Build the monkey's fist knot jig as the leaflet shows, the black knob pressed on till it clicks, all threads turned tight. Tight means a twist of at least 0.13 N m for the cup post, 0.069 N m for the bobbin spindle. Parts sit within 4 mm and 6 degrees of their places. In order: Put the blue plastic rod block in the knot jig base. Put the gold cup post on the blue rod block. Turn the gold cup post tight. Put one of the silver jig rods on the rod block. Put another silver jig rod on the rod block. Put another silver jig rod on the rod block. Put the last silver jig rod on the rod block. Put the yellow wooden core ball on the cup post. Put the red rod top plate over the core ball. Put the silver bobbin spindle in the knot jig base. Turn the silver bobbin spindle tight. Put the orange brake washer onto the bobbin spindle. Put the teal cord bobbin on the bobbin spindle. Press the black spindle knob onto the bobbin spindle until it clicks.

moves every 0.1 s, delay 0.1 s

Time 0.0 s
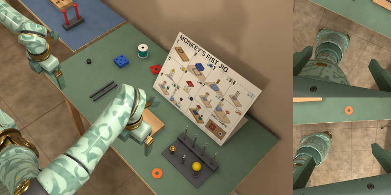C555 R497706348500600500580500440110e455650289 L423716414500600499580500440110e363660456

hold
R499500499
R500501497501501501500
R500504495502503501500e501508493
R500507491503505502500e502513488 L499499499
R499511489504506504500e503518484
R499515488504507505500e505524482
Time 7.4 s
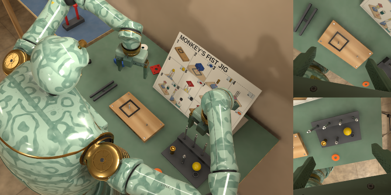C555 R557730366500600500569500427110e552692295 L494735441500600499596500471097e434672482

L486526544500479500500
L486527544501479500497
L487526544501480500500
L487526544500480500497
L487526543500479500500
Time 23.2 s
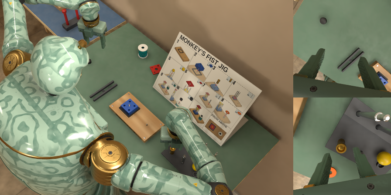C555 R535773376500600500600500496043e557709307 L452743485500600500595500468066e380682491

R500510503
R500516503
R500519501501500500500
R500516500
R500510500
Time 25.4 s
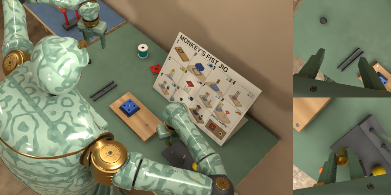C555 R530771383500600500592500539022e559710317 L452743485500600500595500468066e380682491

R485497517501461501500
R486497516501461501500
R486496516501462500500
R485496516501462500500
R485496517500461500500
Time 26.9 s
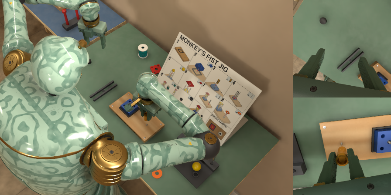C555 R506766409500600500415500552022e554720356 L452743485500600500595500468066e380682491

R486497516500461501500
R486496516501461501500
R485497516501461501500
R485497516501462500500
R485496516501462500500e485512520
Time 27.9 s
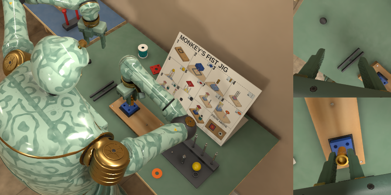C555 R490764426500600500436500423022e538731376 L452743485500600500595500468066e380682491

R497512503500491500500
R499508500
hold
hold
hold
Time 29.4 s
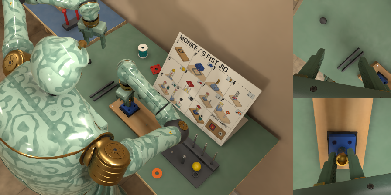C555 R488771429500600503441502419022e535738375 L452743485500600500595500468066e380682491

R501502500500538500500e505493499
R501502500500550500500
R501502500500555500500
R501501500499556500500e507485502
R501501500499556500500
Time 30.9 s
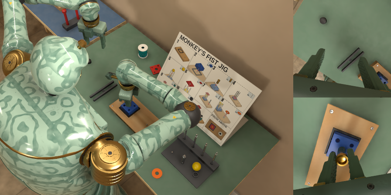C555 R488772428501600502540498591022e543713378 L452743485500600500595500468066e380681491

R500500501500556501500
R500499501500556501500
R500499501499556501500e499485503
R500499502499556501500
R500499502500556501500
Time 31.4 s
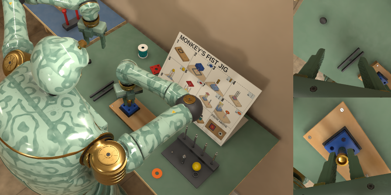C555 R488772428500600501599500512022e543705380 L452743485500600500595500468066e380682491

R500499502500556501500
R500499502500555501500e498486502
R500499503500555501500
R500498503500554501500
R500498503500545501500
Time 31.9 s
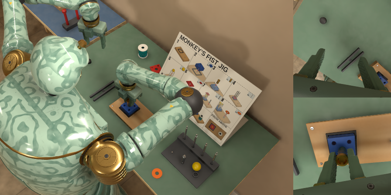C555 R488772428499600501563502422022e542696381 L452743484500600500595500468066e380681491

R500498503500532500500
R500498503501518500500
hold
hold
hold
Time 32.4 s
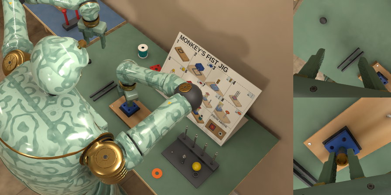C555 R488773428499600501536502407022e541693381 L452743485500600500595500468066e380681491

R500498503501500500513
hold
hold
R499500500500500500500
R499500499500494500500
R499500499500483500500
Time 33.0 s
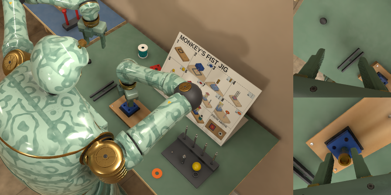C555 R488772429499600502537502407035e541694382 L452743485500600500595500468066e380681491

R499499499500469500500e503512498
R499500498500456500500
R499500498500448499500
R499500498500445499500
R500500498500445500500
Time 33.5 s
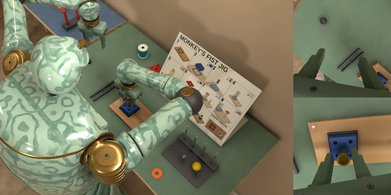C555 R488772428499600501590501456035e542701381 L452743485500600500595500468066e380681491

R500500498500445500500e503519496
R501500498500445500500
R501500499501445500500
R500500499501445500500
R500500499501445499500
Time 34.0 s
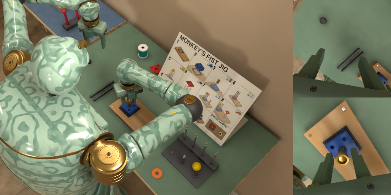C555 R488772428499600500584500554035e543710379 L452743485500600500595500468066e380682491

R501500500500445499500e499518498
R501500501500445500500
R500501500500445500500
R500500500501445500500
R499500499501445501500
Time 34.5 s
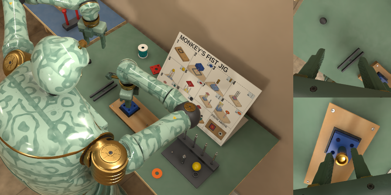C555 R489772428501600500497500600035e542718378 L452743485500600500595500468066e380682491

R500500499500446501500e496517497
R500500500500446500500
R499500500500445500500
R499499500500445500500e495517498
R500499500500445501500
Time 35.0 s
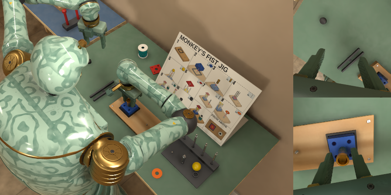C555 R488772428500600500413500550035e540727377 L452743485500600500595500468066e380681491

R500500500501445501500
R499500499501445500500e493517498
R499500499500445500500
R500500500500445501500
R500500500500451501500
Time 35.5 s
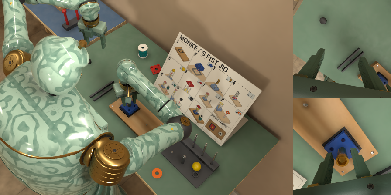C555 R488772428500600501413501451035e536736375 L452743485500600500595500468066e380682491

R500500500500462500500e497505500
R500499500500476500466
R499499500500490500500
hold
R500500500
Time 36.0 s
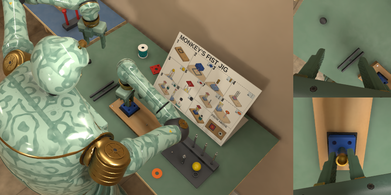C555 R488771428500600500446501416021e535737375 L452743485500600500595500468066e380682491

R500500500500506500500
R500500500500517500500
R500500500500531499500
R500500500500545499500
R500500500500553499500e507485501
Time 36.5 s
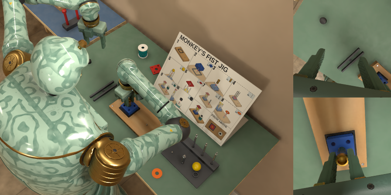C555 R488772428500600500421500438021e538733376 L452743485500600500595500468066e380682491

R500500500500554499500
R500500500500554499500
R501500500500555499500e506484502
R501500500500555499500
R501500500500555499500
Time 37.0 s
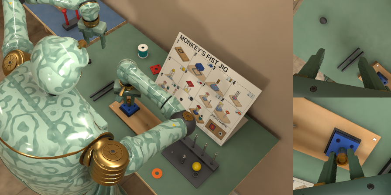C555 R488772428500600501406499534021e541724377 L452743485500600500595500468066e380682491

R501500500499555499500e503484503
R501500500499555499500
R501500500499555499500
R501500499499555499500e502484504
R501500499499555499500
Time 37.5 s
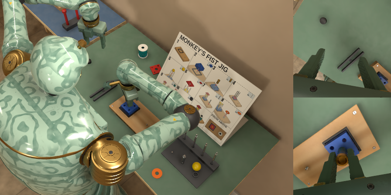C555 R488772428500600501481499598021e543716378 L452743485500600500595500468066e380682491

R501499499499555499500
R501499499499555499500
R501499499499555499500e500485502
R501499499499555500500
R500499499500554500500
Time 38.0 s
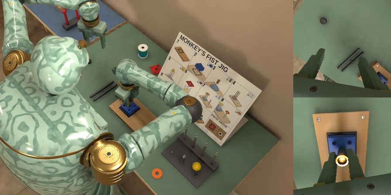C555 R488772428500600501574499567021e543707379 L452743485500600500595500468066e380681491

R500499499500554500500
R500499499499555500500
R500499499499555500500e498485503
R500499499499555500500
R500499499500555500500
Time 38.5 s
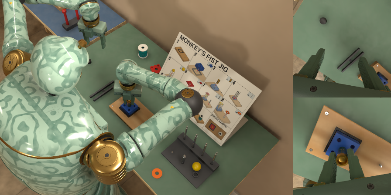C555 R488773428500600501596500472021e542698381 L452743485500600500595500468066e380682491

R500499499500555500500
R500499499499548500500
R500499499499538500500e497491502
R500499499500524500500
R500499499500510499500
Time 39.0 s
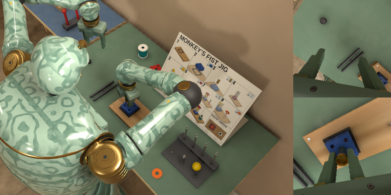C555 R489773428500600501542501409021e540692382 L452743485500600500595500468066e380682491

hold
R500499499500500500500
hold
hold
R500499499500500500513
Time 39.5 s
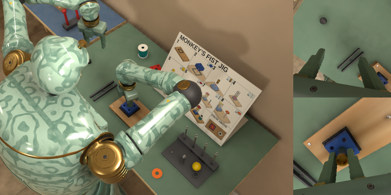C555 R489773428500600501537501407021e540691382 L452743485500600500595500468066e380682491

hold
hold
hold
R499500500500494500500
R499500500500483500500
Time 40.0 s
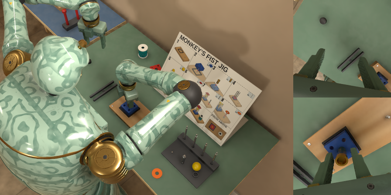C555 R489773427500600501540501409034e540692382 L452743485500600500595500468066e380682491

R500500500500469500500
R500499499500456500500
R500500499500448500500
R500500499500445500500
R500500500500445500500
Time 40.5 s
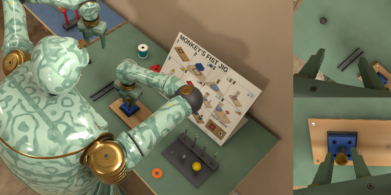C555 R489772428500600500594500466034e542698381 L452743485500600500595500468066e380682491

R500500500501445500500
R500500500501445500500e502519497
R500500499500445500500
R500500499500445500500
R500500500500445500500
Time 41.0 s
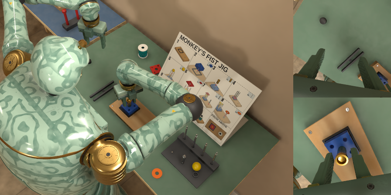C555 R489772428500600500578500563034e543707379 L452743485500600500595500468066e380682491

R500500500501446500500e499517498
R500500500501446500500
R500500499501445500500
R500500500500445500500e498517498
R500500500500445500500
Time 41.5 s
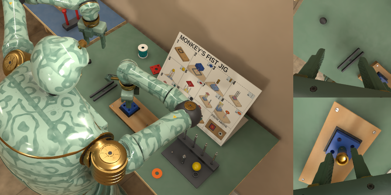C555 R489772428500600501487499599034e543716378 L452743485500600500595500468066e380682491

R499500500500445500500
R499499499501445500500
R500499499501445500500e496517497
R500500499500445500500
R499500500500445500500
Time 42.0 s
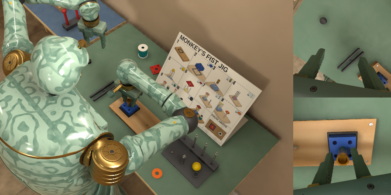C555 R489772428500600501408500540034e541724377 L452743485500600500595500468066e380681491

R499500500500445501500e494518498
R500500500500445501500
R500500500500446500500
R500500500500446500500e492516499
R499500499500451501500
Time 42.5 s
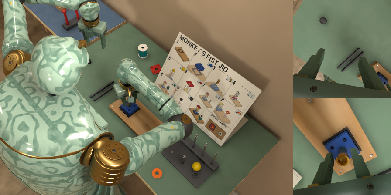C555 R489772429501600500418501443034e537733376 L452743485500600500595500468066e380681491

R500500499500462501500
R500500500500476500466
R500500500500490500500
hold
R500499500
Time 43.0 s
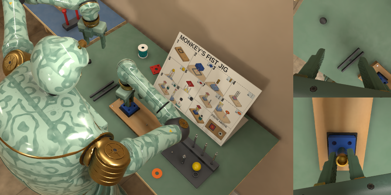C555 R488772428500600500446500416021e536736375 L452743485500600500595500468066e380682491

R500499500500506500500
R500499500501517499500
R500499500500531499500e504492501
R500499500500544499500
R500499500500552499500
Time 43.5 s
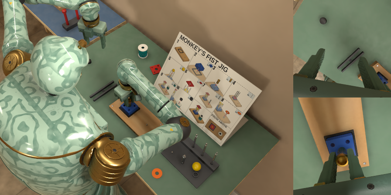C555 R488772428500600500416500446021e537733376 L452743485500600500595500468066e380681491

R500499500500555499500e508484502
R501499500500555499500
R501499500500555499500
R501499500500555498500e505483502
R501499500500555498500
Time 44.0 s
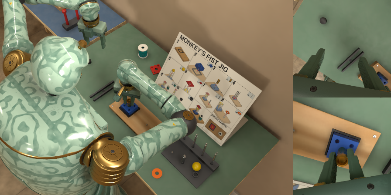C555 R488772428500600501410499544021e541724377 L452743485500600500595500468066e380682491

R501499500500555499500
R501499500499555499500
R501499499499555499500e502484503
R501499499500555499500
R501499499500555499500
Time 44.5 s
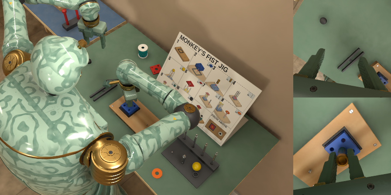C555 R488772428500600501491499600021e542716378 L452743485500600500595500468066e380681491

R501499499499555499500
R501499499499555500500e501485503
R501499499499555500500
R501499499499555500500
R501499499499555500500
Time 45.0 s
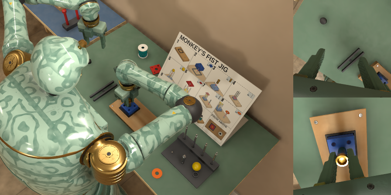C555 R488773428500600501581499559021e543707379 L452743485500600500595500468066e380682491

R501499499500555500500e499485502
R501499499500555500500
R501499499499554500500
R500499499499554500500
R500498499499555500500e496484503
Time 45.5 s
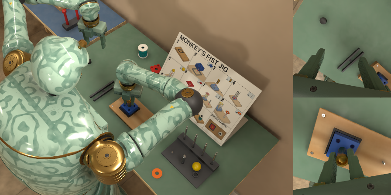C555 R489773428500600501593500462021e542698381 L452743485500600500595500468066e380682491

R500498499500555500500
R500498499500549499500
R500498499499538499500
R500498499499524500500
R500498499500510500500
